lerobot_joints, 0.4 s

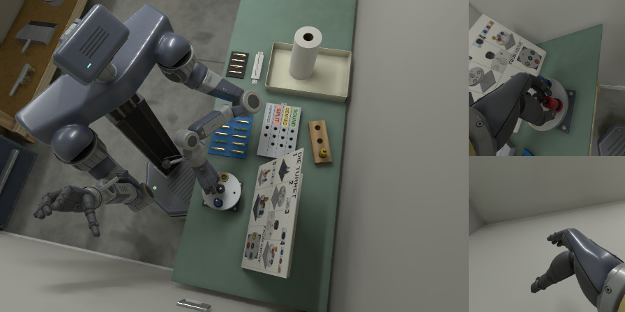R joints 8 29 12 141 1 -12 6, 350 -304 617, 82 -26 50, -52 -1 85, 96, tips 15 -12 123, 21 106 124, 4 106 125, -13 107 122, -28 104 102. L joints 22 53 -88 120 22 -96 66, 370 -15 111, 0 -1 -100, -95 32 0, 29, tips 15 -25 124, 24 -68 125, 6 -69 125, -10 -40 66, -21 -39 59. Torso joints 634. Base. Camera 700 -117 1271, -26 21 -94, 75 66 -6
{"right_j1.pos": 7.5, "right_j2.pos": 28.7, "right_j3.pos": 12.4, "right_j4.pos": 140.6, "right_j5.pos": 0.8, "right_j6.pos": -11.8, "right_j7.pos": 5.5, "right_grip.pos": 100, "right_thumb_x.pos": 14.9, "right_thumb_y.pos": -12.1, "right_thumb_z.pos": 123.1, "right_index_x.pos": 21.1, "right_index_y.pos": 105.7, "right_index_z.pos": 124.2, "right_middle_x.pos": 4.0, "right_middle_y.pos": 106.3, "right_middle_z.pos": 125.3, "right_ring_x.pos": -12.5, "right_ring_y.pos": 106.7, "right_ring_z.pos": 121.6, "right_little_x.pos": -28.1, "right_little_y.pos": 104.4, "right_little_z.pos": 102.2, "left_j1.pos": 21.5, "left_j2.pos": 52.7, "left_j3.pos": -87.7, "left_j4.pos": 120.4, "left_j5.pos": 22.0, "left_j6.pos": -95.7, "left_j7.pos": 65.8, "left_grip.pos": 30, "left_thumb_x.pos": 15.3, "left_thumb_y.pos": -24.7, "left_thumb_z.pos": 124.1, "left_index_x.pos": 23.9, "left_index_y.pos": -68.5, "left_index_z.pos": 125.3, "left_middle_x.pos": 5.8, "left_middle_y.pos": -68.5, "left_middle_z.pos": 124.8, "left_ring_x.pos": -9.7, "left_ring_y.pos": -40.4, "left_ring_z.pos": 65.7, "left_little_x.pos": -21.3, "left_little_y.pos": -38.8, "left_little_z.pos": 59.2, "t1.pos": 634.2, "forward.pos": 0.0, "left.pos": 0.0, "turn_left.pos": 0.0}

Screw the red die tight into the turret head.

{"right_j1.pos": 7.6, "right_j2.pos": 28.9, "right_j3.pos": 12.3, "right_j4.pos": 140.7, "right_j5.pos": 0.8, "right_j6.pos": -12.0, "right_j7.pos": 5.4, "right_grip.pos": 100, "right_thumb_x.pos": 14.9, "right_thumb_y.pos": -12.0, "right_thumb_z.pos": 123.1, "right_index_x.pos": 21.1, "right_index_y.pos": 105.6, "right_index_z.pos": 124.3, "right_middle_x.pos": 3.9, "right_middle_y.pos": 106.3, "right_middle_z.pos": 125.3, "right_ring_x.pos": -12.6, "right_ring_y.pos": 106.7, "right_ring_z.pos": 121.6, "right_little_x.pos": -28.1, "right_little_y.pos": 104.3, "right_little_z.pos": 102.2, "left_j1.pos": 19.6, "left_j2.pos": 53.4, "left_j3.pos": -87.4, "left_j4.pos": 119.7, "left_j5.pos": 21.7, "left_j6.pos": -98.2, "left_j7.pos": 68.8, "left_grip.pos": 14, "left_thumb_x.pos": 16.2, "left_thumb_y.pos": -37.1, "left_thumb_z.pos": 122.1, "left_index_x.pos": 22.9, "left_index_y.pos": -60.7, "left_index_z.pos": 124.3, "left_middle_x.pos": 5.8, "left_middle_y.pos": -61.6, "left_middle_z.pos": 123.8, "left_ring_x.pos": -9.7, "left_ring_y.pos": -40.4, "left_ring_z.pos": 65.6, "left_little_x.pos": -21.4, "left_little_y.pos": -38.8, "left_little_z.pos": 58.5, "t1.pos": 633.7, "forward.pos": 0.0, "left.pos": -0.1, "turn_left.pos": 0.0}
